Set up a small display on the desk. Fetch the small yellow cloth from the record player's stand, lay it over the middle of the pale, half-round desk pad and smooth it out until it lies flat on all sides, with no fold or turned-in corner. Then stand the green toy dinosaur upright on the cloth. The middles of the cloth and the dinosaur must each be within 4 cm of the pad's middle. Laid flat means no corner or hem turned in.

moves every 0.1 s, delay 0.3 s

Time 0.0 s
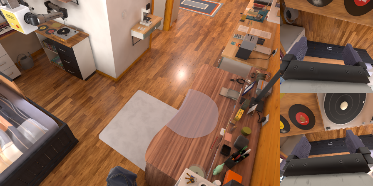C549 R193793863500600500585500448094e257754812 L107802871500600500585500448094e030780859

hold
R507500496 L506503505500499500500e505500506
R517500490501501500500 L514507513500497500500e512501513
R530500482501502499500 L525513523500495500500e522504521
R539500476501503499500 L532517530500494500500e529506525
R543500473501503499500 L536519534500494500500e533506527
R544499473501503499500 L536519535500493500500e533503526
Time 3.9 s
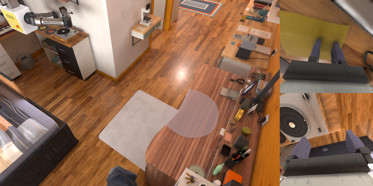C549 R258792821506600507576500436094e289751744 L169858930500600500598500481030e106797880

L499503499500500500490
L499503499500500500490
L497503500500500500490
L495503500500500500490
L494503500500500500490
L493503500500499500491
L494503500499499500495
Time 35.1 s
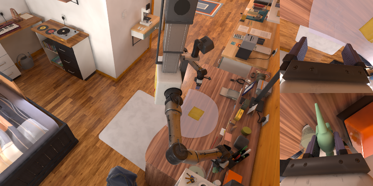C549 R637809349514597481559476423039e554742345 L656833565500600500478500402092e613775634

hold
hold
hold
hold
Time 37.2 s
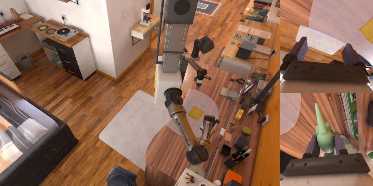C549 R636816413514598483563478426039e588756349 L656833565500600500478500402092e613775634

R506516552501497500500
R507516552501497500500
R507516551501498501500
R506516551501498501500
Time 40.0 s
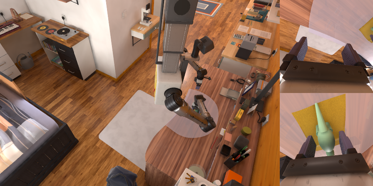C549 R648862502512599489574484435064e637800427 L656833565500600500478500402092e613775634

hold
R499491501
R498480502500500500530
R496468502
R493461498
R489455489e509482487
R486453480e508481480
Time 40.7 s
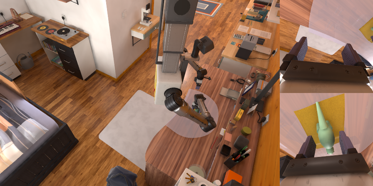C549 R648857502512599489574484435064e639798427 L656833565500600500478500402092e613775634

R487459478e506483479
R489469482e507483484
R494483490e507485492
R498494496e504492497
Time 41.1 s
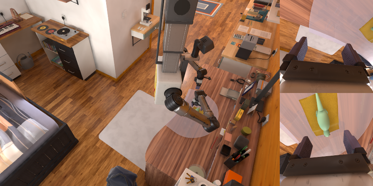C549 R643838497512599489574484435093e642791420 L656833565500600500478500402092e613775634

Re500499500
hold
hold
hold
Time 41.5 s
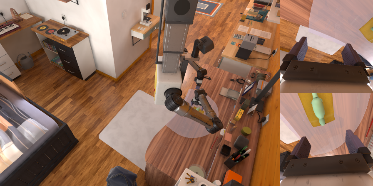C549 R641832493512599489574483435094e643787417 L656833565500600500478500402092e613775634

hold
hold
hold
hold
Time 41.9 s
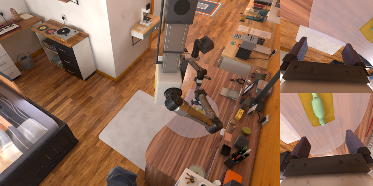C549 R641832493512599488574483435094e643787418 L656833565500600500478500402092e613775634

hold
hold
hold
hold
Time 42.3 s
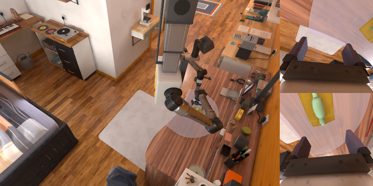C549 R641832493512599488574484435094e643787418 L656833565500600500478500402092e613775634

done
